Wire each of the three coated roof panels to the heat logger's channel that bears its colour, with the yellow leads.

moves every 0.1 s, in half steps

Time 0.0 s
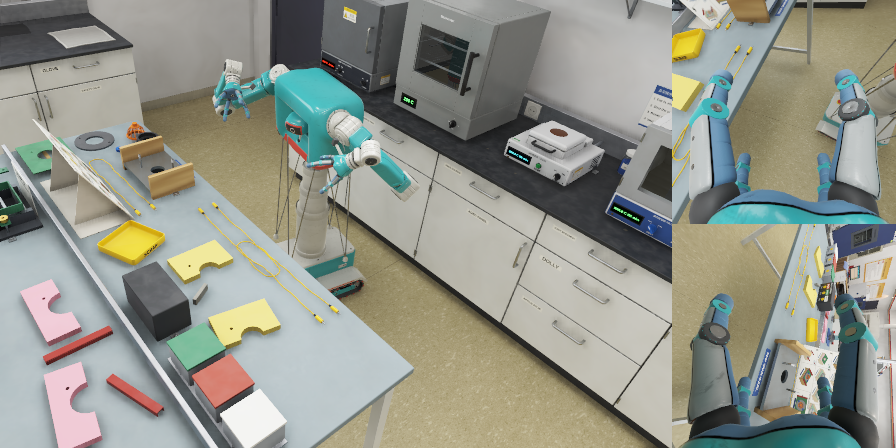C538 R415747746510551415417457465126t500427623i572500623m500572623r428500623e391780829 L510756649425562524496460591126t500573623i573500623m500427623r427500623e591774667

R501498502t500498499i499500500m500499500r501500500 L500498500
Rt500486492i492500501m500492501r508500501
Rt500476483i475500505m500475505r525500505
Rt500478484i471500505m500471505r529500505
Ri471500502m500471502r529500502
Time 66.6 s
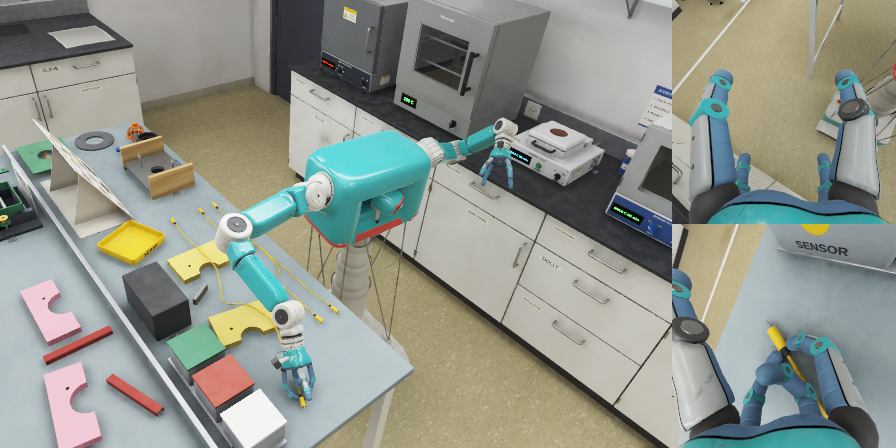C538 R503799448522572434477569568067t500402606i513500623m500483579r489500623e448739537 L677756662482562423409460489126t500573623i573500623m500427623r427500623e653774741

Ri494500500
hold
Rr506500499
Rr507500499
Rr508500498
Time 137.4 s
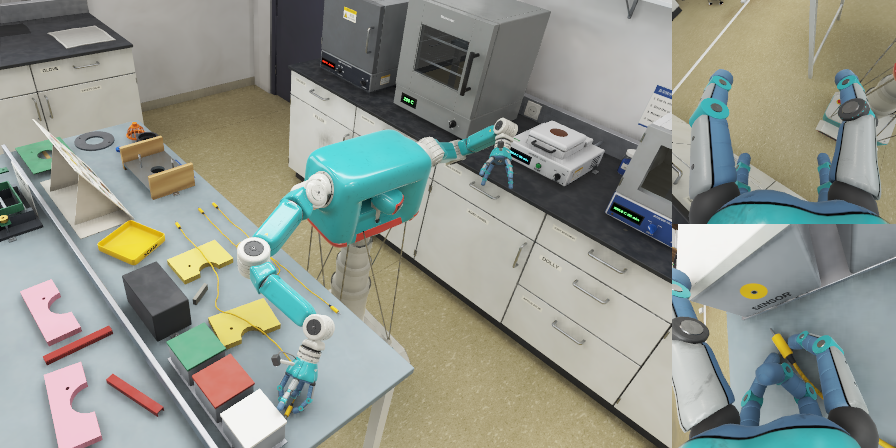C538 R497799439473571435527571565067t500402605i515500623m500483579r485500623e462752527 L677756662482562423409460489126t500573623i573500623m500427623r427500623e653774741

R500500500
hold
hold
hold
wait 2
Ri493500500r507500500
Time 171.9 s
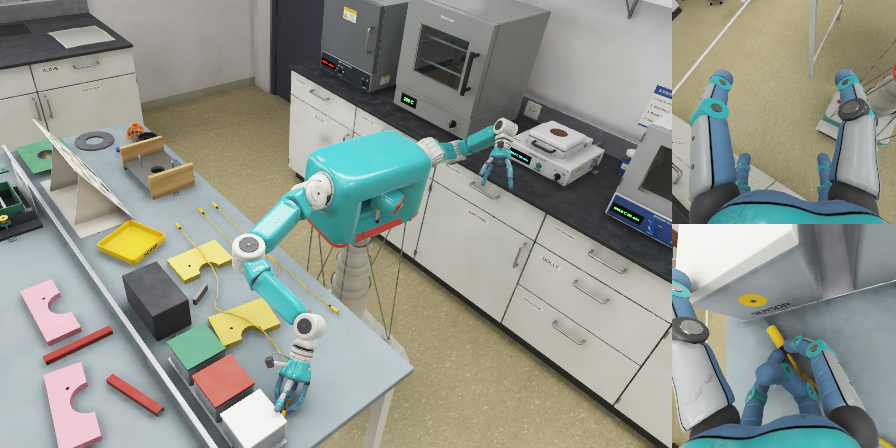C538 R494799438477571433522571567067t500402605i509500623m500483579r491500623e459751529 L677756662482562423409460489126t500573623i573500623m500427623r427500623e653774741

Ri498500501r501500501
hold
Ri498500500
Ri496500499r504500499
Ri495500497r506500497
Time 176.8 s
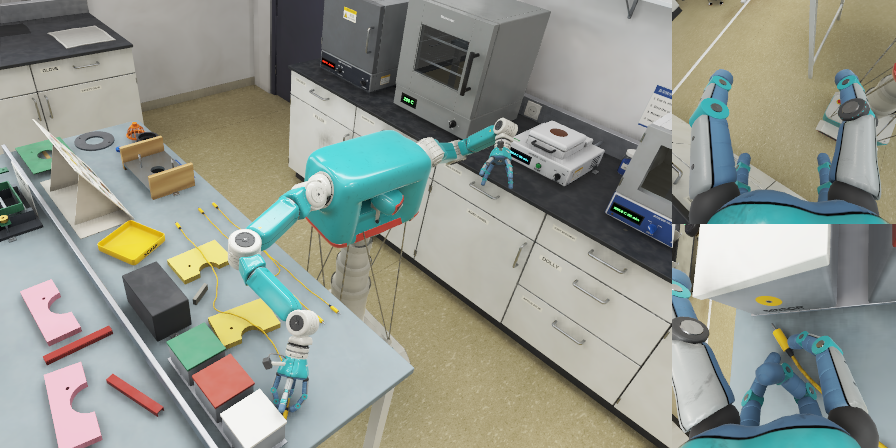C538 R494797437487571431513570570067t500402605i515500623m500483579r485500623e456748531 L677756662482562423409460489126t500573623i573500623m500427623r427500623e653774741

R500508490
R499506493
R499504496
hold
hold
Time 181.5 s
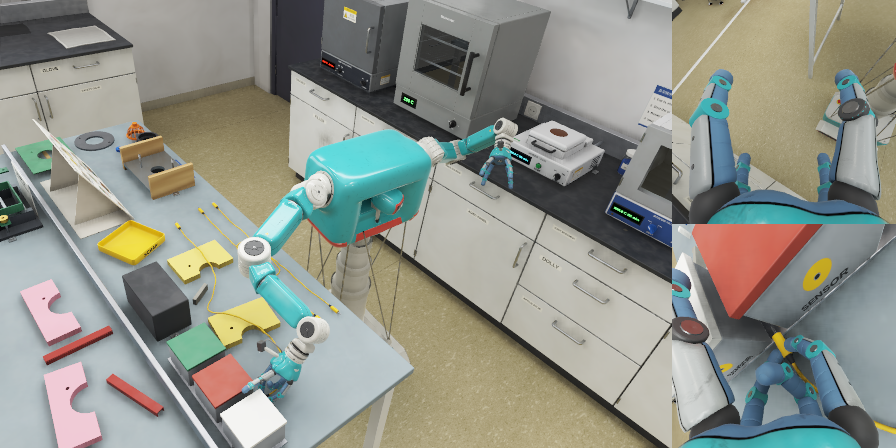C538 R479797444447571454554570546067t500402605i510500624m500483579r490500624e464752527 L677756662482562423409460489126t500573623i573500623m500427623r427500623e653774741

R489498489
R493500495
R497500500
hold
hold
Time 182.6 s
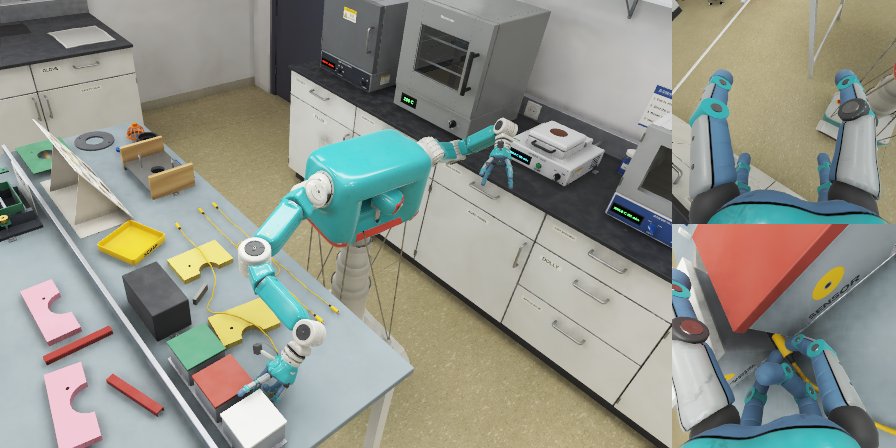C538 R478798443447571454554570546067t500402605i511500624m500483579r489500624e464752527 L677756662482562423409460489126t500573623i573500623m500427623r427500623e653774741

Rr495500501
Ri499500500r497500501
Rr500500502
Ri497500500r503500501
Rr507500500
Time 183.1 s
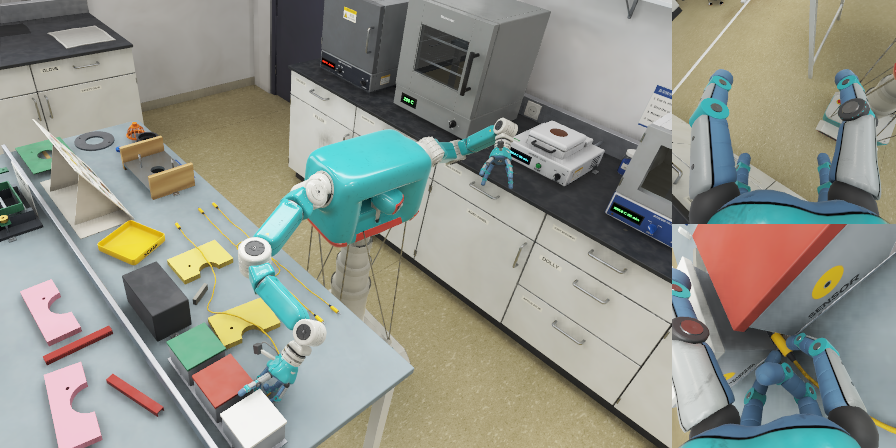C538 R478797443447571454554570547067t500402605i512500624m500483579r487500626e464752527 L677756662482562423409460489126t500573623i573500623m500427623r427500623e653774741

Rr508500499
Rr508500498
Ri499500500r506500497
Ri497500500r501500498
Ri495500499r494500500
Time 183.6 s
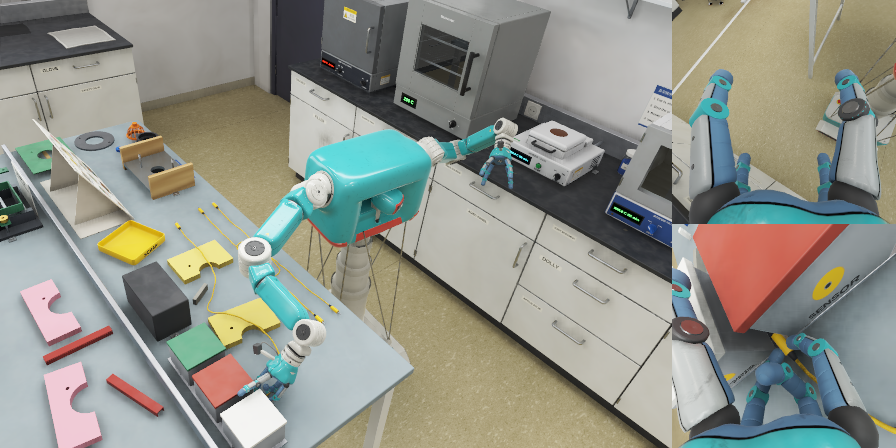C538 R478797443447571454554570546067t500402605i513500625m500483579r491500625e464752527 L677756662482562423409460489126t500573623i573500623m500427623r427500623e653774741

Ri494500498r492500500
Ri494500497r492500500
Rr492500500
Ri498500498r496500501
Ri502500500r501500501
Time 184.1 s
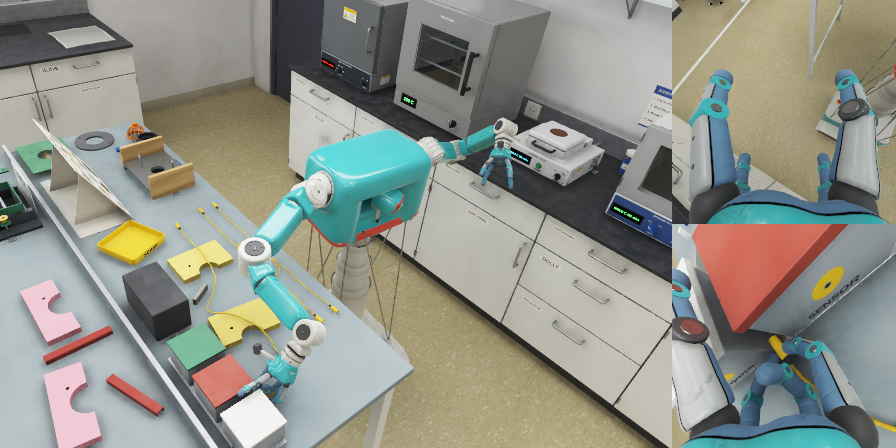C538 R478798443447571454554570546067t500402605i507500622m500483579r483500624e464752527 L677756662482562423409460489126t500573623i573500623m500427623r427500623e653774741

Ri504500502r508500500
Ri508500501r505500499
Rr504500497
Rr497500499
Rr496500499
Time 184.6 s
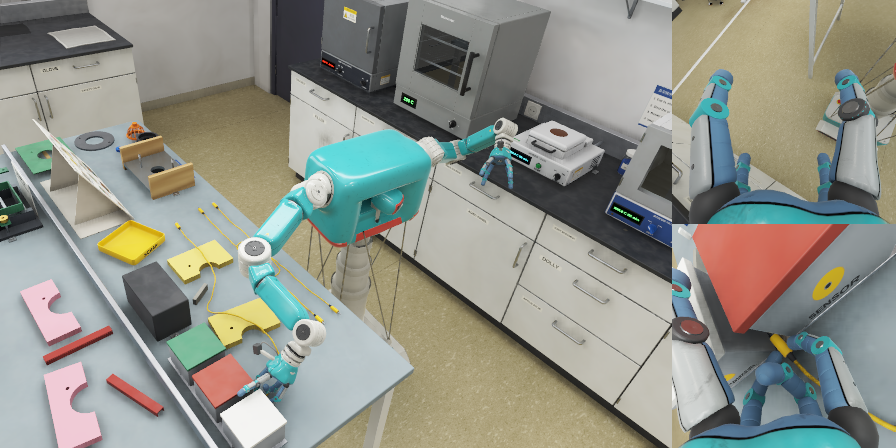C538 R478798443447571454554570546067t500402605i514500623m500483579r487500623e464752527 L677756662482562423409460489126t500573623i573500623m500427623r427500623e653774741

Rr497500500
hold
hold
hold
hold
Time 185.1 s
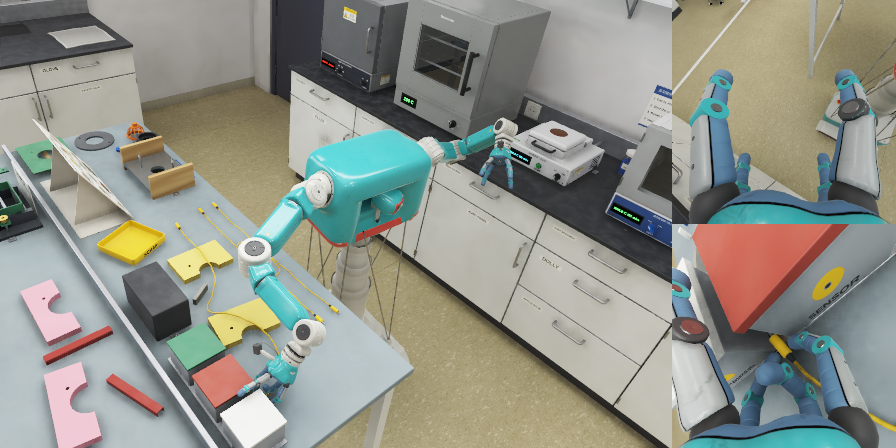C538 R478798443447571454554570546067t500402605i515500623m500483579r485500623e464752527 L677756662482562423409460489126t500573623i573500623m500427623r427500623e653774741

hold
hold
hold
hold
hold
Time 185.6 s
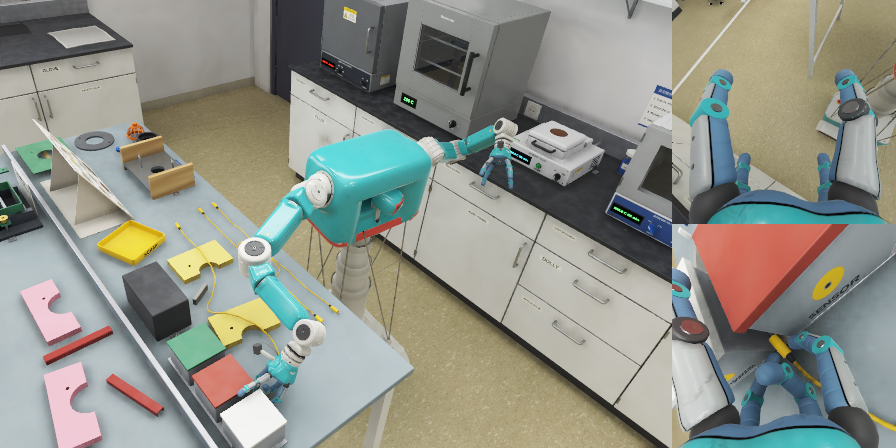C538 R478798443447571454554570546067t500402605i515500623m500483579r485500623e464752527 L677756662482562423409460489126t500573623i573500623m500427623r427500623e653774741

hold
hold
hold
hold
hold
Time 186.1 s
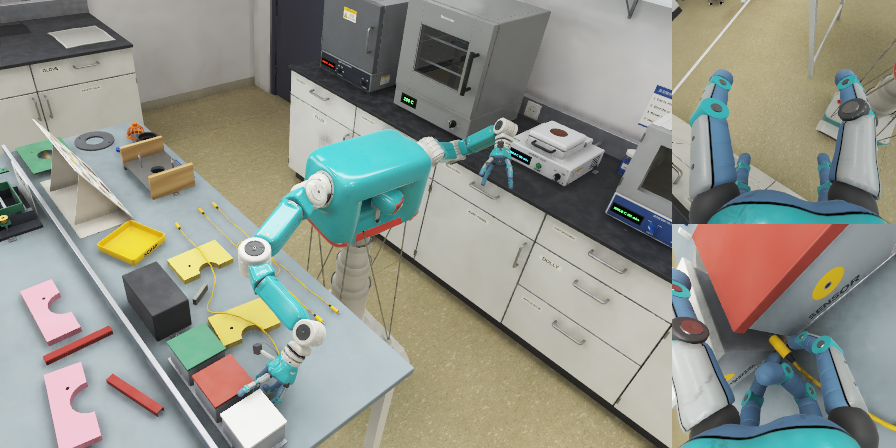C538 R478798443447571454554570546067t500402605i515500623m500483579r485500623e464752527 L677756662482562423409460489126t500573623i573500623m500427623r427500623e653774741

hold
R502498503
R506500508500498500500
R506502511502486499500
R506502511505476496500
R503500508503482495500
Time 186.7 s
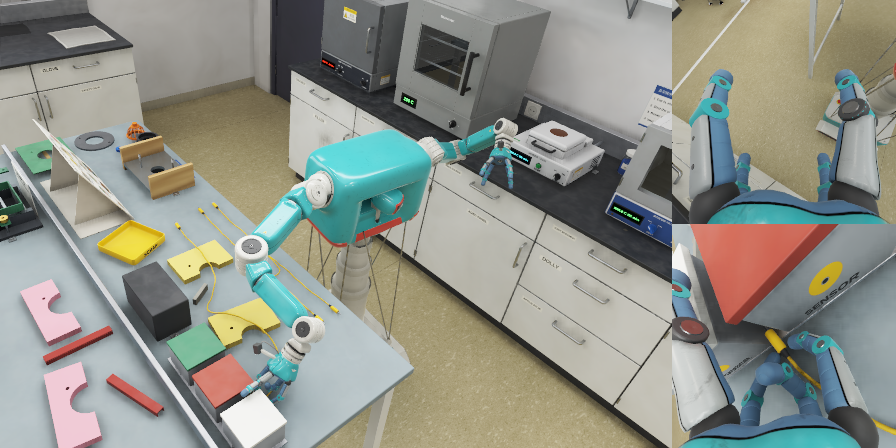C538 R479798444452572450550569552067t500402605i515500623m500483579r485500623e460751528 L677756662482562423409460489126t500573623i573500623m500427623r427500623e653774741

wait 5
R500498500
hold
R500498500
hold
hold
Ri491500500r509500500
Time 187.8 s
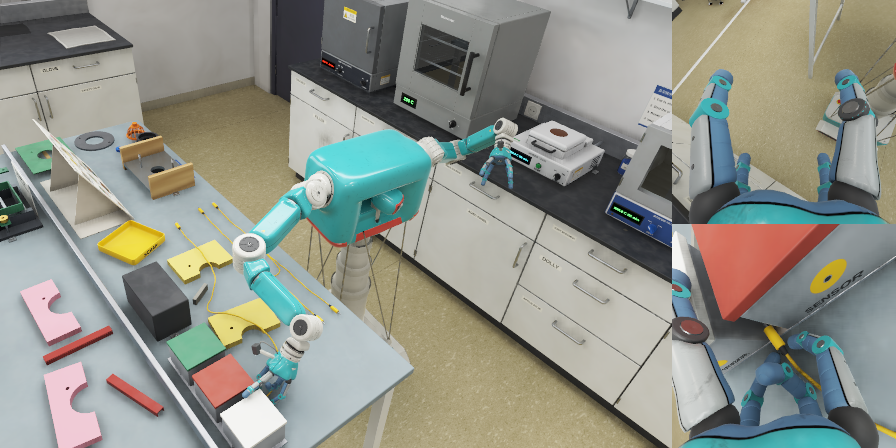C538 R479799445454573449549568554067t500402605i515500623m500483579r485500623e459750529 L677756662482562423409460489126t500573623i573500623m500427623r427500623e653774741

hold
Ri491500499r509500499
hold
Ri493500497r507500497
Ri490500495r510500495
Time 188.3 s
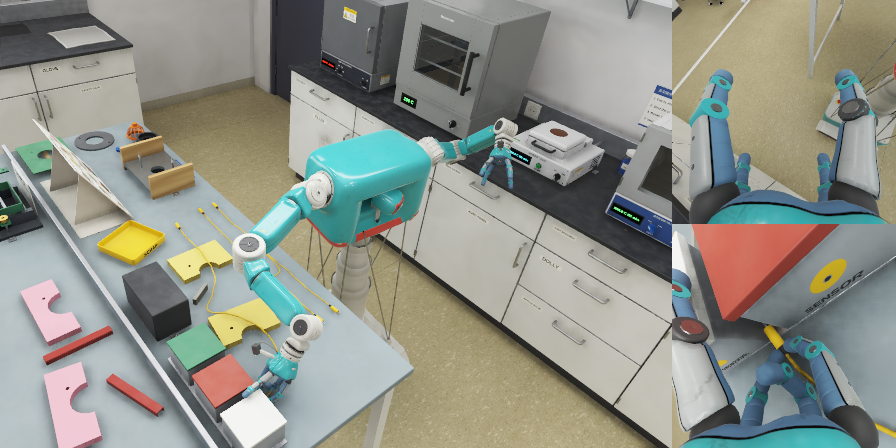C538 R479799445454573449549568554067t500402605i509500624m500483579r492500624e459750529 L677756662482562423409460489126t500573623i573500623m500427623r427500623e653774741

Ri488500493r512500493
Ri486500491r514500491
Ri485500490r516500490
Ri483500490r517500490
hold
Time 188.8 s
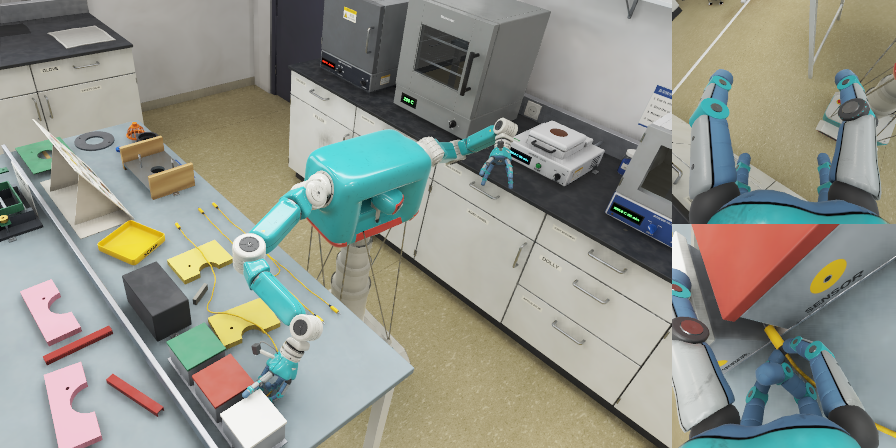C538 R479799445454573449549568554067t500402605i508500623m500483579r493500623e459750529 L677756662482562423409460489126t500573623i573500623m500427623r427500623e653774741

hold
hold
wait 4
R501496502
R504492505
R509490511
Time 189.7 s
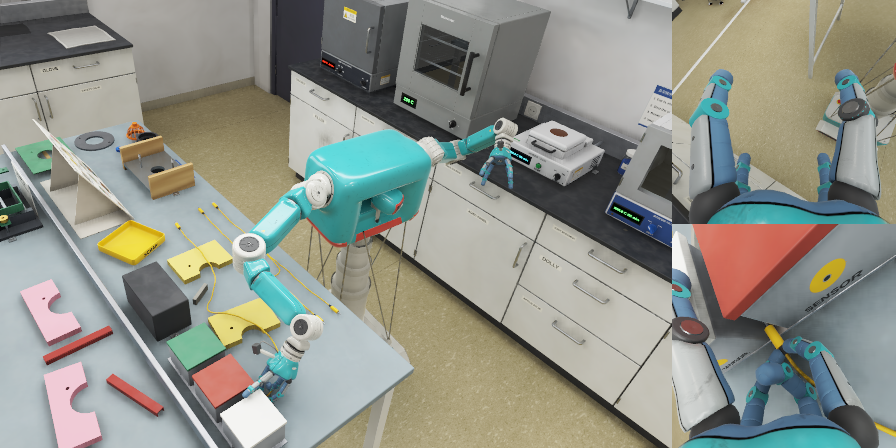C538 R480798445454573449549568554067t500402605i508500623m500483579r493500623e459750529 L677756662482562423409460489126t500573623i573500623m500427623r427500623e653774741

R513490520
R519490528
R525488529
R530484515
R536478497500502500500
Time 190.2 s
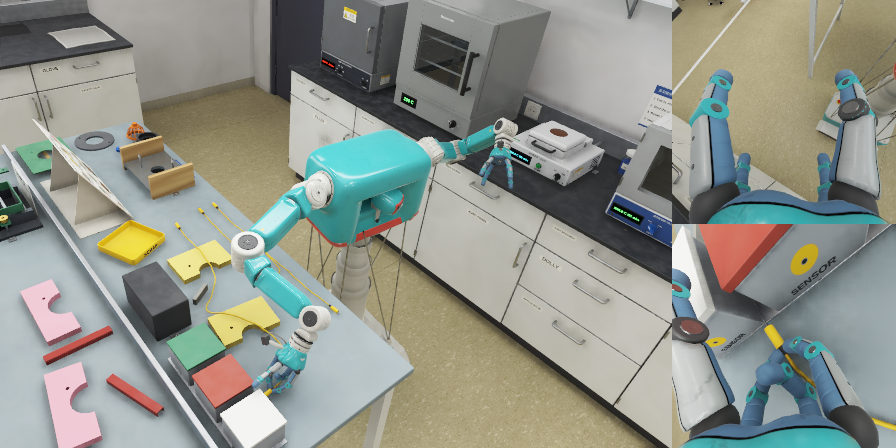C538 R485796450454573449549568554067t500402605i508500623m500483579r493500623e459749529 L677756662482562423409460489126t500573623i573500623m500427623r427500623e653774741

R542476479502508499500
R544476465502514499500
R539478459502516499500
R532482460500514500500
R522488467500510500500
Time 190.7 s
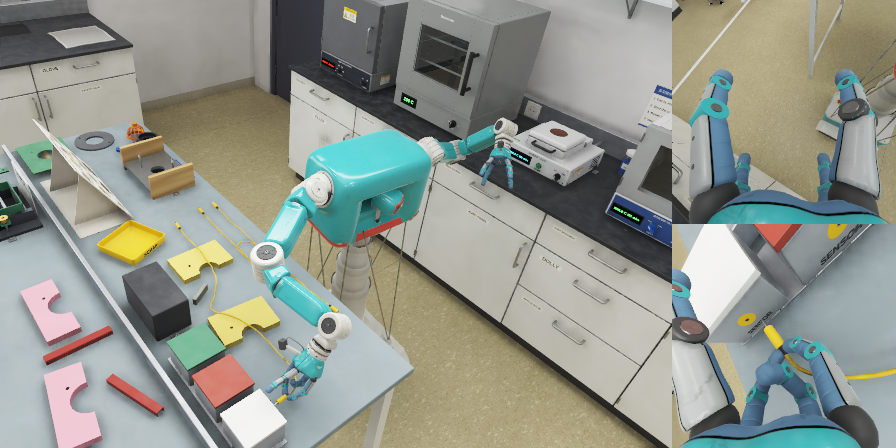C538 R495791443450574455555567550067t500402605i508500623m500483579r493500623e476752522 L677756662482562423409460489126t500573623i573500623m500427623r427500623e653774741

R513492475
R506494485500502500500
hold
hold
hold
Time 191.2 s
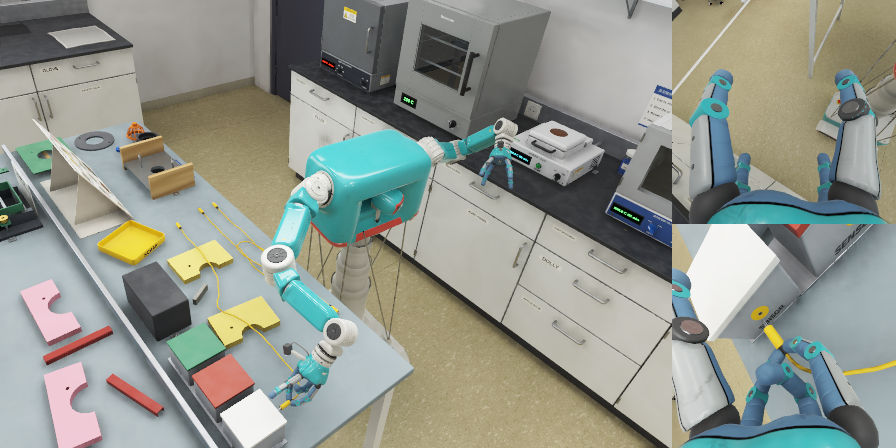C538 R498789438449574457557567548067t500402605i508500623m500483579r493500623e482752520 L677756662482562423409460489126t500573623i573500623m500427623r427500623e653774741

hold
R494500499
R492500496
R491500495
R493498495
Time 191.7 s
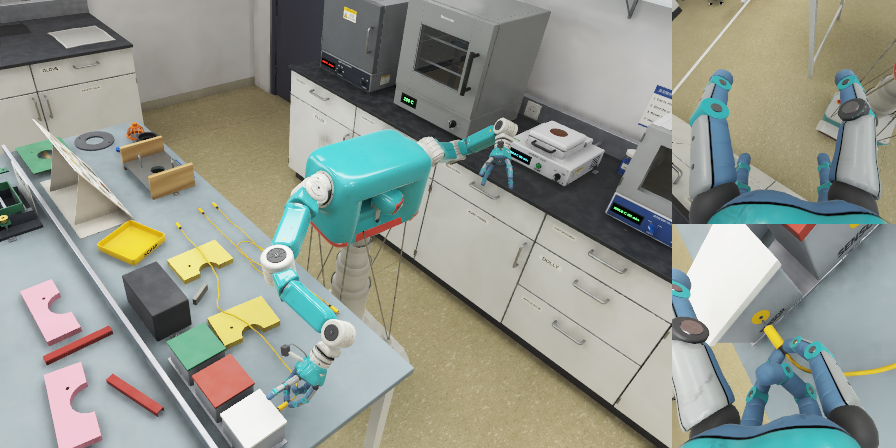C538 R496790438449574457557567548067t500402605i508500623m500483579r493500623e481752520 L677756662482562423409460489126t500573623i573500623m500427623r427500623e653774741

R496498498
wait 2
R497498500
R496498498
R495498497
hold
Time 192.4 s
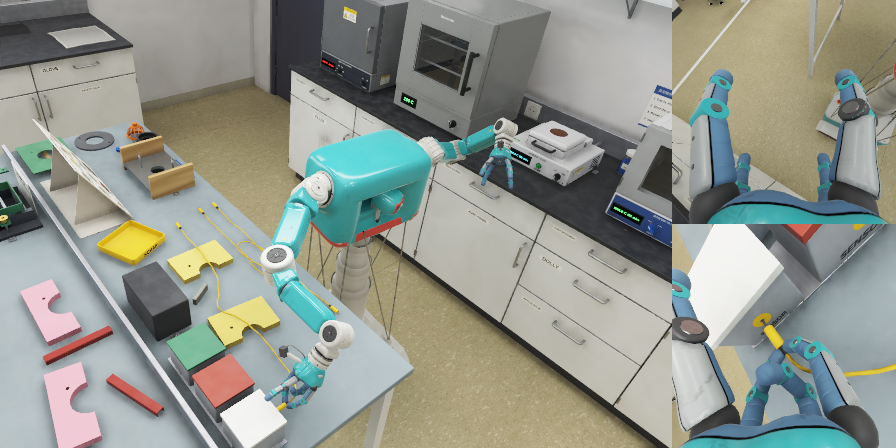C538 R495790437449574457557567548067t500402605i508500623m500483579r493500623e482752520 L677756662482562423409460489126t500573623i573500623m500427623r427500623e653774741

hold
hold
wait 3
R496498498
R493498498
R492498496
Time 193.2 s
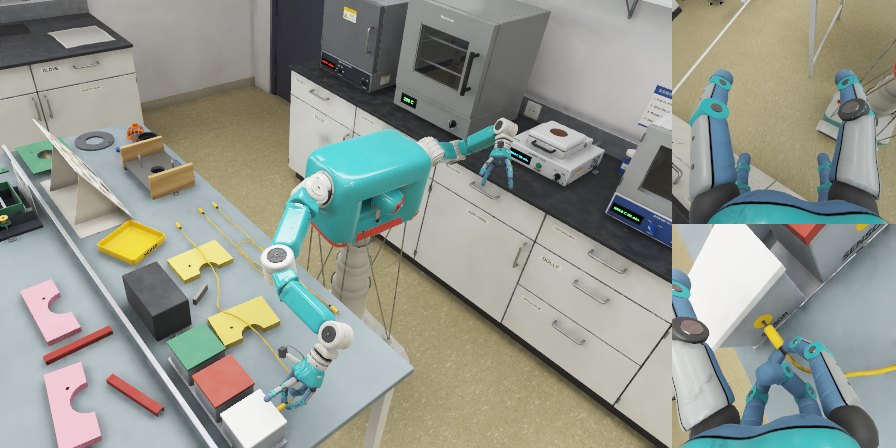C538 R495790436449574457557567548067t500402605i508500623m500483579r493500623e482752520 L677756662482562423409460489126t500573623i573500623m500427623r427500623e653774741

R491498495
R491498495
R489496493
hold
Ri497500498r503500498
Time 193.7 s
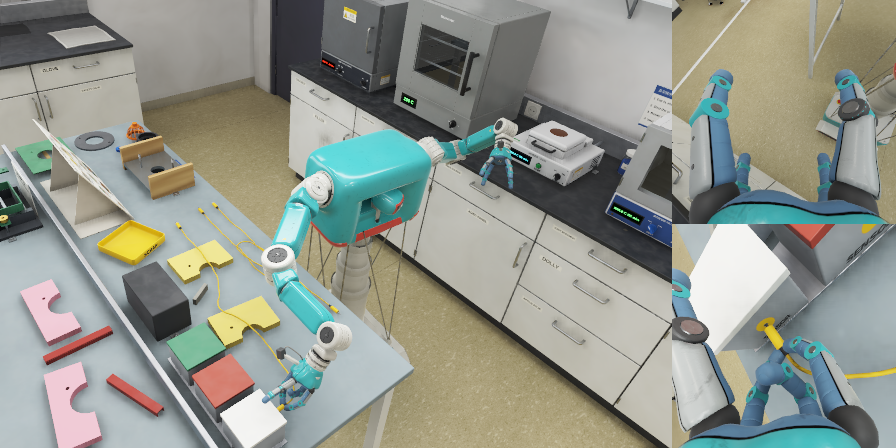C538 R494790436449575457557567548067t500402605i508500623m500483579r493500623e482751520 L677756662482562423409460489126t500573623i573500623m500427623r427500623e653774741

Ri495500497r505500497
Ri492500496r507500496
Ri489500494r509500495
R494498499i487500493r511500494
Ri484500491r513500493
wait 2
R490498497
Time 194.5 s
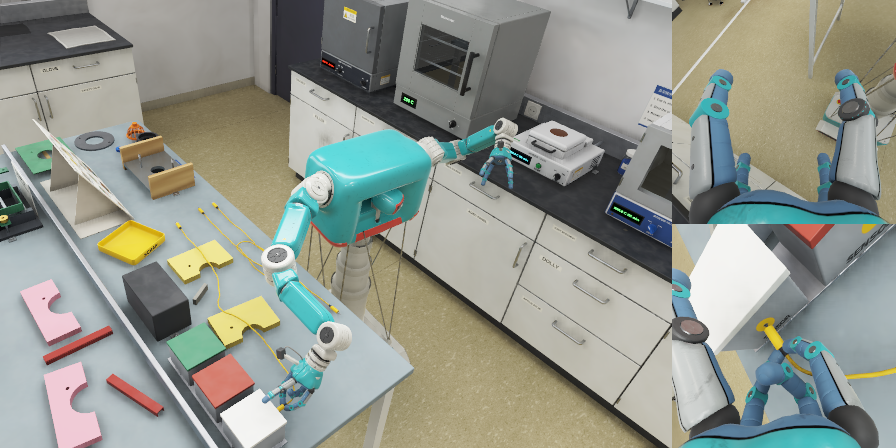C538 R494790435449574457557567548067t500402605i507500623m500483579r492500623e482751520 L677756662482562423409460489126t500573623i573500623m500427623r427500623e653774741

R489498496
R485498494
R484498492i496500498r505500498
R481498492i495500498r507500497
R478500492i493500497r510500496
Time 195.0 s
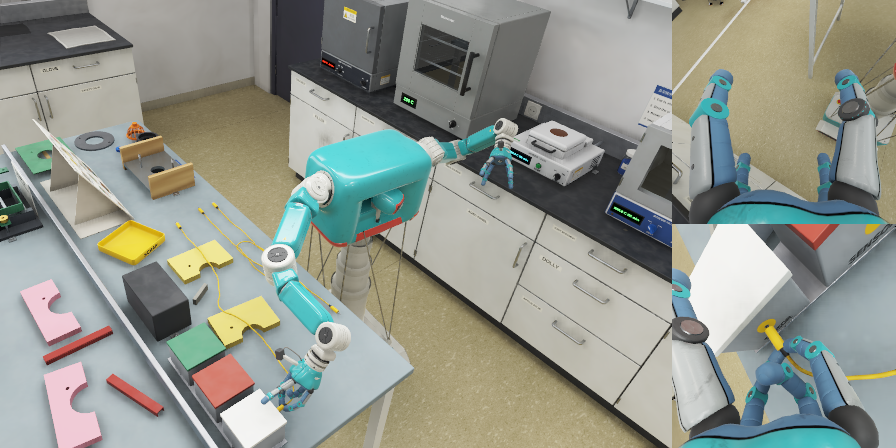C538 R494790435450575457557566549067t500402605i508500623m500483579r492500623e482751520 L677756662482562423409459489126t500573623i573500623m500427623r427500623e653774741

Ri490500495r512500494
Ri488500493r514500493
Ri485500492
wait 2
R478498492
R474500490
R473500488
R473500488
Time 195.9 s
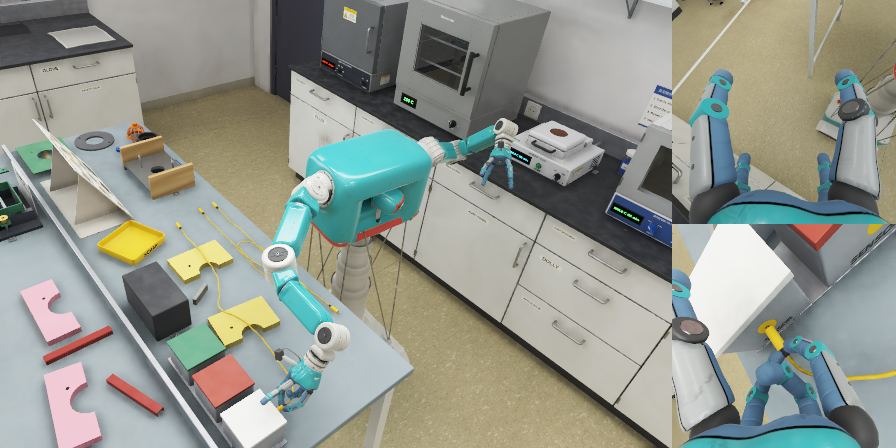C538 R493790435450575457557566549067t500402605i508500623m500483579r493500623e482751520 L677756662482562423409459489126t500573623i573500623m500427623r427500623e653774741

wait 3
R477502493
hold
hold
R485500497
R493500501
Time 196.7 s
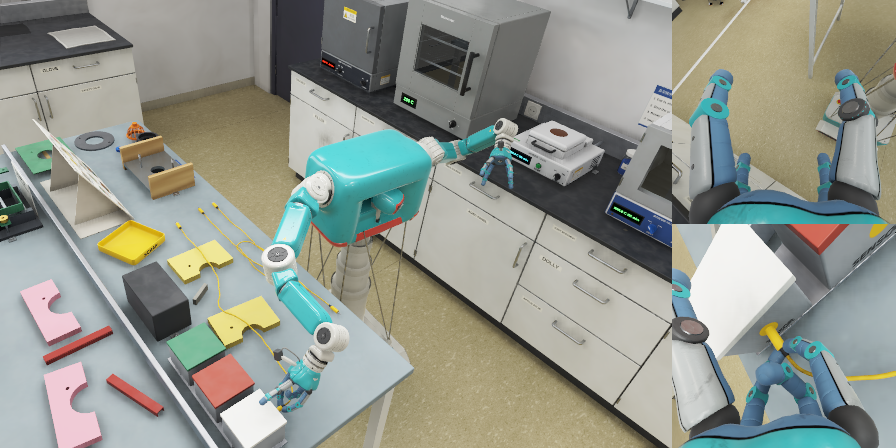C538 R493790434450575457557566549067t500402605i508500623m500483579r492500623e482751520 L677756662482562423409459489126t500573623i573500623m500427623r427500623e653774741

R497498502
R501498504
R502498503
R502498503
Rr514500493
R502498503r513500494
Ri487500493r512500494
hold
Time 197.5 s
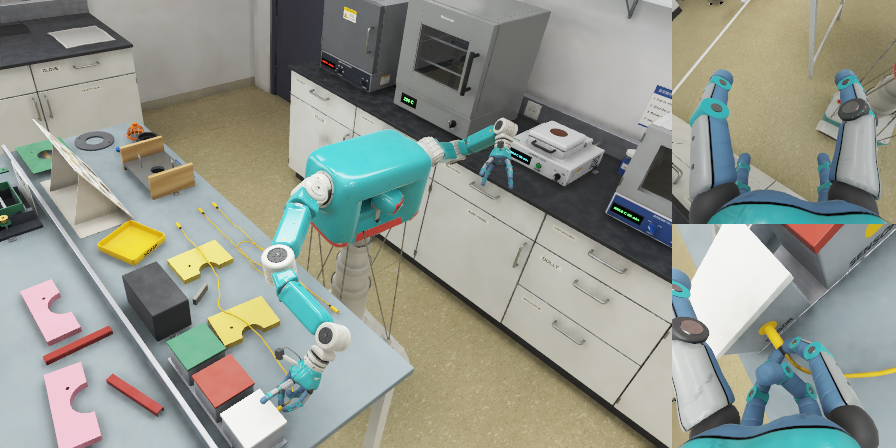C538 R493790435449574457557567548067t500402605i507500624m500483579r492500625e482751520 L677756662482562423409460489126t500573623i573500623m500427623r427500623e653774741

hold
Ri508500500r492500500
hold
Ri508500500r492500500
Ri508500500r494500500
Ri503500500r499500500
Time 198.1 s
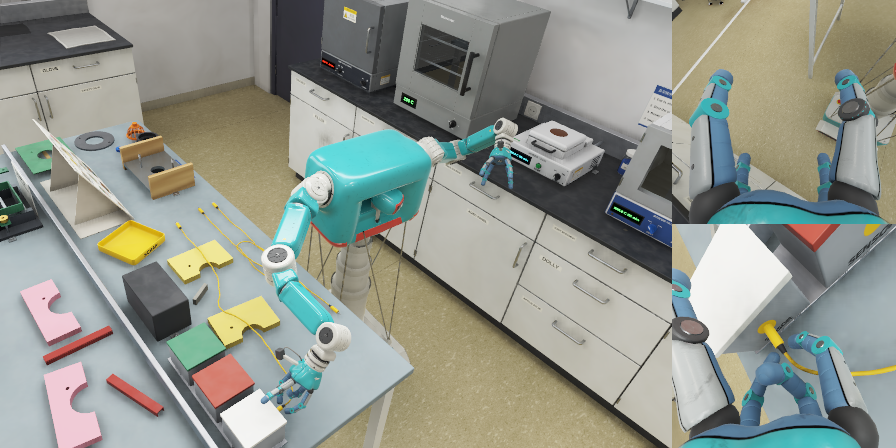C538 R493790435449574457557567548067t500402605i516500623m500483579r484500624e482751520 L677756662482562423409460489126t500573623i573500623m500427623r427500623e653774741

Ri501500500r501500499
Ri499500500
hold
Ri499500500
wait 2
R506478508
R517458515
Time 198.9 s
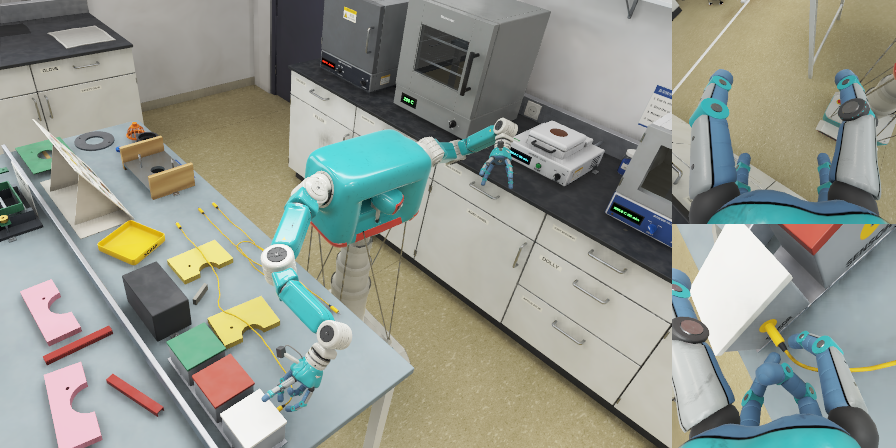C538 R494787436449574457557567548067t500402605i515500623m500483579r485500623e482751520 L677756662482562424409460489126t500573623i573500623m500427623r427500623e653774741

R530442525
R537434534
R548430541e500464497
R554432546e506460498
R551438546e510460497
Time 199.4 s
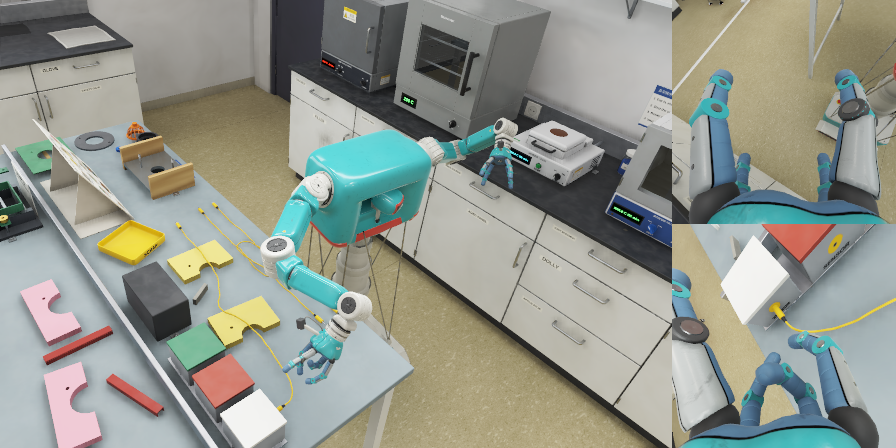C538 R507770446449574457557567548067t500402605i515500623m500483579r485500623e482743519 L677756662482562423409460489126t500573623i573500623m500427623r427500623e653774741

R548446541e513456497
R540460535e512462499
R531468527e507470499
R515482516e504484499
Re501494502
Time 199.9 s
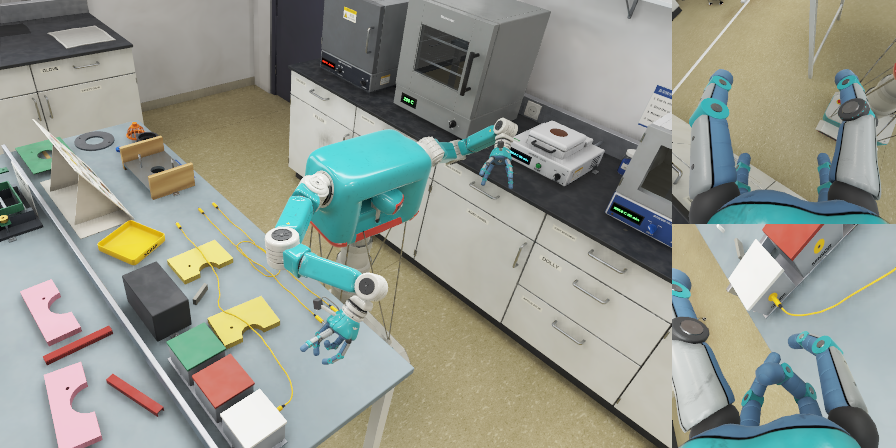C538 R514763453449574457557567548067t500402605i515500623m500483579r485500623e484734519 L677756662482562423409460489126t500573623i573500623m500427623r427500623e653774741

hold
hold
B501500500
B507500501
B517500503
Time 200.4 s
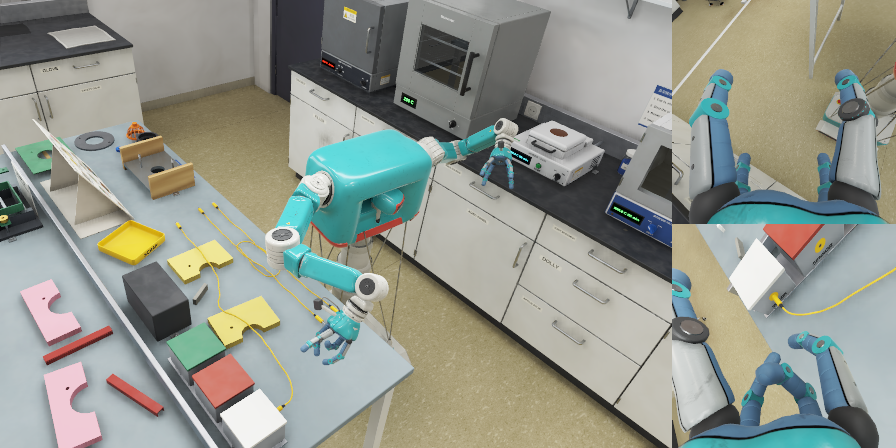C538 R515762452449574457557567548067t500402605i515500623m500483579r485500623e485734518 L677756661482562423409460489126t500573623i573500623m500427623r427500623e653774740

B529500506
B541500510
B550501512
B557501514
B562501513
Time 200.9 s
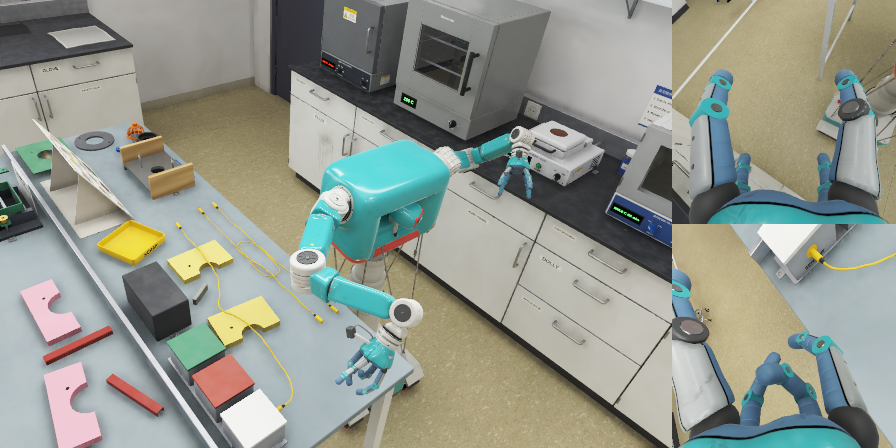C538 R538763429451574455555567550067t500402605i515500623m500483579r485500623e502734497 L692756644485562423410460485126t500573623i573500623m500427623r427500623e663774724

B565501511
B565502511
B561502510
B555502506
B547502502
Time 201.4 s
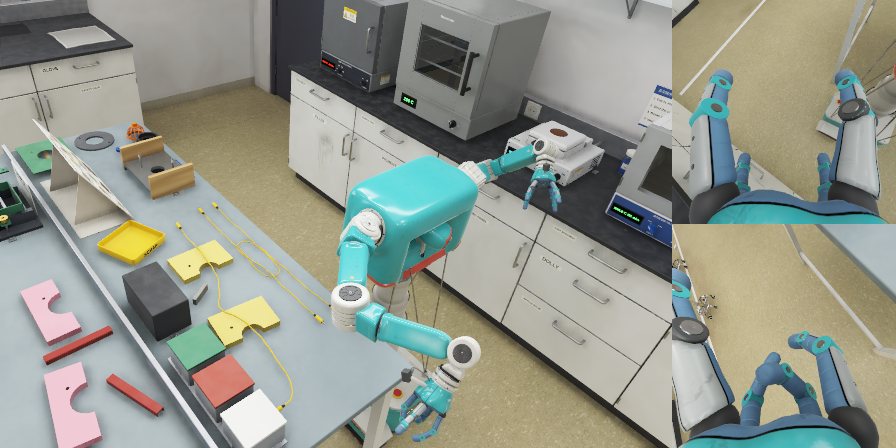C538 R567763403453574453553567553067t500402605i515500623m500483579r485500623e529734468 L711756625489562422411459481126t500573623i573500623m500427623r427500623e678774704

B537503501
B525503498
B512503492
B503503487
B500503486
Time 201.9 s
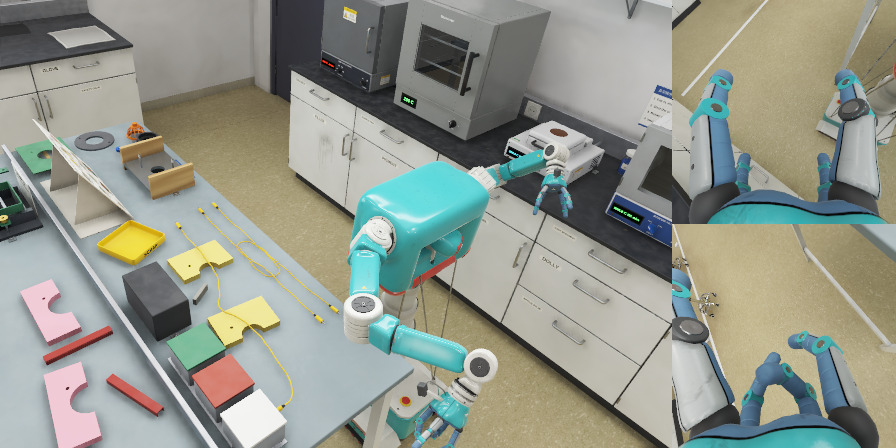C538 R573763396453574453553567553067t500402605i515500623m500483579r485500623e537734460 L716756619489562422411460481126t500573623i573500623m500427623r427500623e685774695

B499502482
R500498500 L502498499 B499502473
B499501466
B499500460
R500498500 B499499452
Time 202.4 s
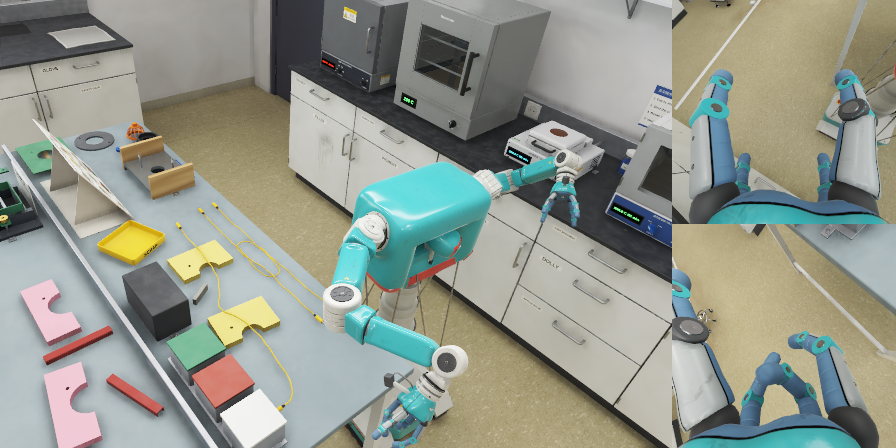C538 R551762401448574459558567546067t500402605i515500623m500483579r485500623e524734467 L719756605480562424409460491126t500573623i573500623m500427623r427500623e695774686

R497498500 L499498498 B499498445
B500497438
B500496433
R500498500 L500498497 B499495427
R498498501 B499493423
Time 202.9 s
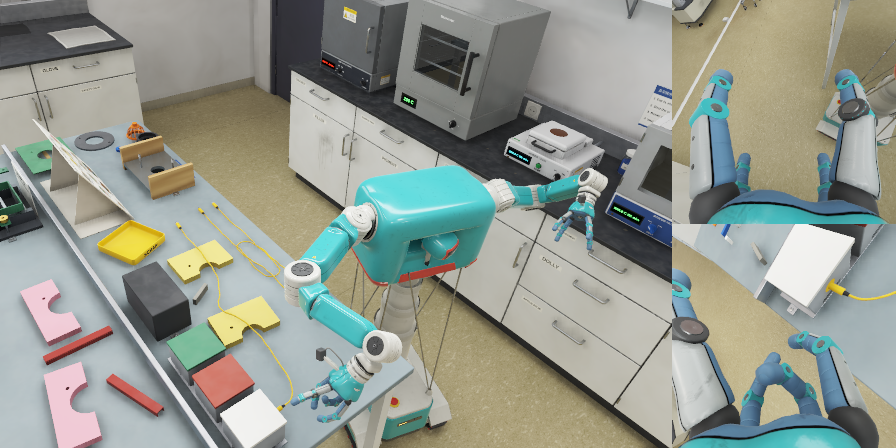C538 R508762417439574472568567531067t500402605i515500623m500483579r485500623e499734486 L720756576463562431409460513126t500573623i573500623m500427623r427500623e715774662

B500491420
B500489417
B499488416
R500496503 B500485415
B501483414
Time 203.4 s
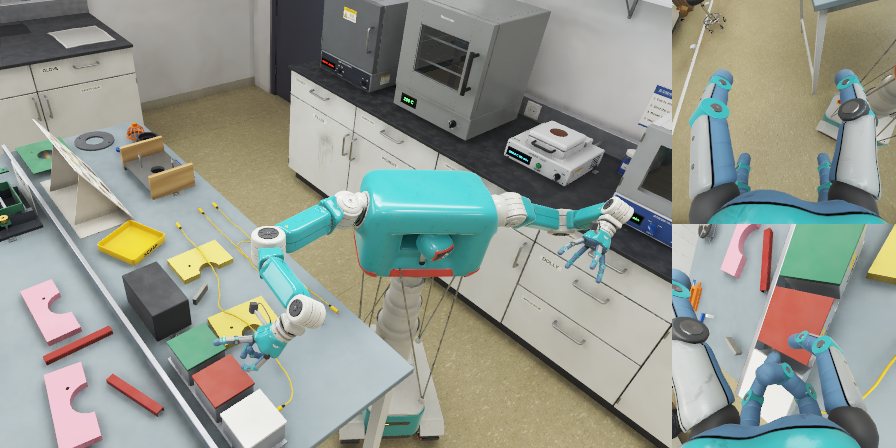C538 R462762451434574491574567510067t500402605i515500623m500483579r485500623e474734518 L711756540444562445417460539126t500573623i573500623m500427623r427500623e732774624

B502482413
B502480417
B502478424
B501475431
B501474434
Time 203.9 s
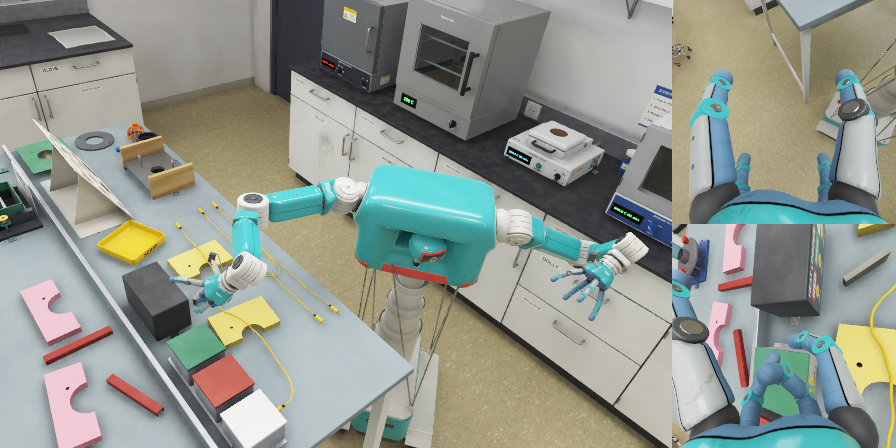C538 R428763495434575511574567488067t500402605i515500623m500483579r485500623e459734558 L692756506430562464433460562126t500573623i573500623m500427623r427500623e737774579

R502496499 B500472435
B500470440
B500468446
B499467451
B499465461
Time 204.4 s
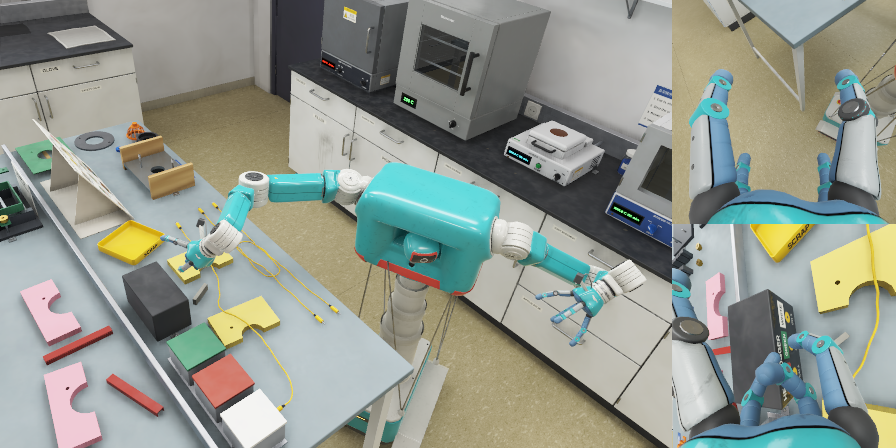C538 R412763530438575525569567473067t500402605i515500623m500483579r485500623e456734587 L673756485424562480447460575126t500573623i573500623m500427623r427500623e732774546

R502498499 L502498503 B498464464
R498498501 B498462471
R502500496 B498461479
B498461485
R500498497 B497460496
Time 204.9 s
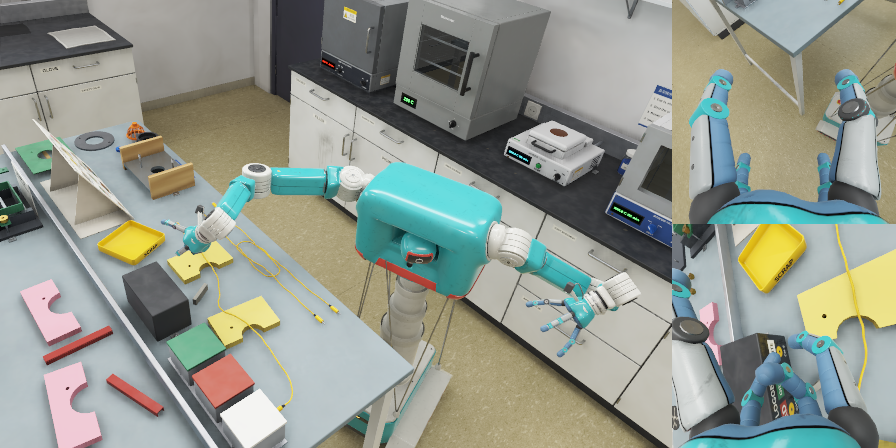C538 R407763545441575530566567466067t500402605i515500623m500483579r485500623e457734599 L663756478423562487454460579126t500573623i573500623m500427623r427500623e727774531

L502498503
hold
hold
hold
hold
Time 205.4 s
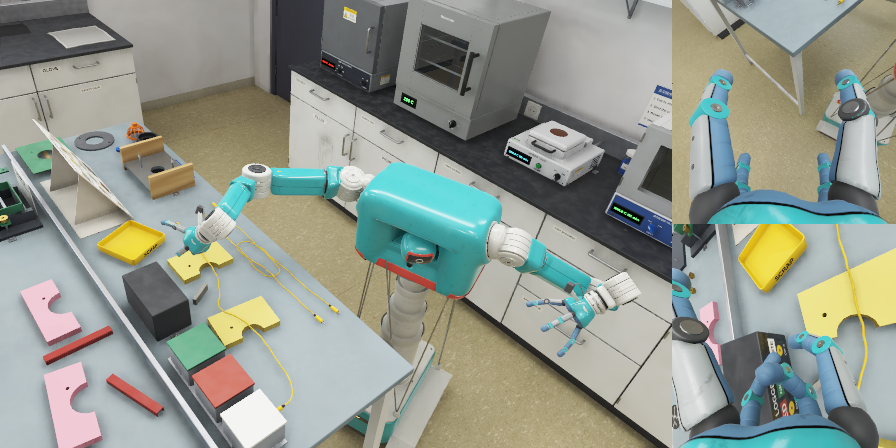C538 R408763545440574530566567466067t500402605i515500623m500483579r485500623e457734599 L664756478423562486454460579126t500573623i573500623m500427623r427500623e727774532

hold
R500500523500502500500 B500500500
R500504546500504500500
R501510566501506502500
R499510592501510502500 L498496501
